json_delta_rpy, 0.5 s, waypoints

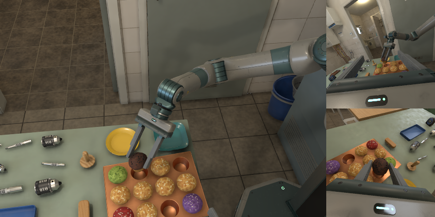R 743 -221 982, 58 43 -69, 60 -80 0, 62. L 696 88 1161, 9 -99 -7, -98 -8 -19, 128. Camera 848 313 1899, -22 -61 -77, -95 32 2

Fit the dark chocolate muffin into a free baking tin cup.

{"right": {"position": {"x": -1.4, "y": 0.2, "z": -57.7}, "grip": 0.48}, "left": {"position": {"x": 0.1, "y": -0.1, "z": -0.1}, "rotation": {"roll": 0.0, "pitch": -0.1, "yaw": 0.0}}}
